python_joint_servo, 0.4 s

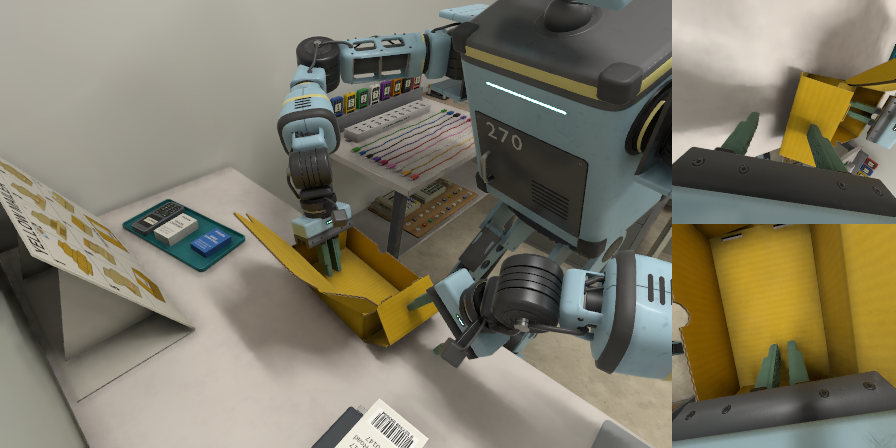R joints 113 29 -107 92 98 -57 -41, 507 -72 817, -5 31 -95, 98 18 1, 12. L joints 105 57 -93 113 96 -51 58, 466 163 863, 7 -55 -83, 11 -83 55, 67. Torso joints 406. Base. Camera 817 441 1380, -42 -68 -60, -86 51 3
right.servo_j([1.979, 0.502, -1.862, 1.614, 1.715, -1.001, -0.712])
right.gripper.move(0.012)
left.servo_j([1.830, 0.995, -1.631, 1.975, 1.681, -0.888, 1.005])
left.gripper.move(0.067)
torso.move(0.406)
base.move(0.000, 0.000, 0.000)

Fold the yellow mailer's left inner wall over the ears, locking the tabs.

right.servo_j([1.963, 0.496, -1.871, 1.604, 1.708, -0.993, -0.716])
left.servo_j([1.886, 0.820, -1.660, 1.938, 1.601, -0.907, 1.189])
left.gripper.move(0.074)
torso.move(0.405)
